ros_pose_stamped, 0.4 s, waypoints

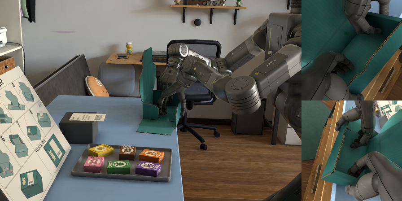R 470 -108 898, 1 -8 -100, 38 92 -6, 9, tips 11 31 125, 23 53 124, 6 57 124, -11 43 55, -22 42 51. L 459 35 881, -8 3 -100, -89 45 9, 62, tips 15 -9 124, 21 -85 125, 4 -86 125, -12 -86 122, -27 -87 109. Base. Camera 516 1486 1341, 2 -96 -27, -100 -3 3
right_pose: {position: {x: 0.4699, y: -0.1078, z: 0.8978}, orientation: {x: 0.194, y: 0.980, z: -0.036, w: 0.015}}
right_gripper: {position: 0.0086}
right_thumb: {thumb_x: 0.0113, thumb_y: 0.0315, thumb_z: 0.1249}
right_index: {index_x: 0.0228, index_y: 0.0532, index_z: 0.1240}
right_middle: {middle_x: 0.0062, middle_y: 0.0569, middle_z: 0.1241}
right_ring: {ring_x: -0.0107, ring_y: 0.0433, ring_z: 0.0552}
right_little: {little_x: -0.0223, little_y: 0.0417, little_z: 0.0510}
left_pose: {position: {x: 0.4594, y: 0.0355, z: 0.8808}, orientation: {x: 0.525, y: -0.850, z: -0.037, w: 0.026}}
left_gripper: {position: 0.0615}
left_thumb: {thumb_x: 0.0152, thumb_y: -0.0088, thumb_z: 0.1243}
left_index: {index_x: 0.0209, index_y: -0.0849, index_z: 0.1252}
left_middle: {middle_x: 0.0040, middle_y: -0.0859, middle_z: 0.1250}
left_ring: {ring_x: -0.0124, ring_y: -0.0856, ring_z: 0.1218}
left_little: {little_x: -0.0272, little_y: -0.0868, little_z: 0.1095}
base: {forward: 0.0000, left: 0.0000, turn_left: 0.000}

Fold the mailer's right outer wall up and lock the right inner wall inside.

right_pose: {position: {x: 0.4690, y: -0.1077, z: 0.8958}, orientation: {x: 0.194, y: 0.980, z: -0.035, w: 0.012}}
right_gripper: {position: 0.0302}
right_thumb: {thumb_x: 0.0147, thumb_y: 0.0205, thumb_z: 0.1240}
right_index: {index_x: 0.0229, index_y: 0.0684, index_z: 0.1249}
right_middle: {middle_x: 0.0060, middle_y: 0.0699, middle_z: 0.1251}
right_ring: {ring_x: -0.0097, ring_y: 0.0413, ring_z: 0.0622}
right_little: {little_x: -0.0213, little_y: 0.0397, little_z: 0.0540}
left_pose: {position: {x: 0.4592, y: 0.0361, z: 0.8792}, orientation: {x: 0.526, y: -0.849, z: -0.039, w: 0.027}}
left_gripper: {position: 0.0623}
left_thumb: {thumb_x: 0.0153, thumb_y: -0.0085, thumb_z: 0.1243}
left_index: {index_x: 0.0208, index_y: -0.0854, index_z: 0.1252}
left_middle: {middle_x: 0.0039, middle_y: -0.0853, middle_z: 0.1251}
left_ring: {ring_x: -0.0123, ring_y: -0.0859, ring_z: 0.1217}
left_little: {little_x: -0.0277, little_y: -0.0905, little_z: 0.1085}
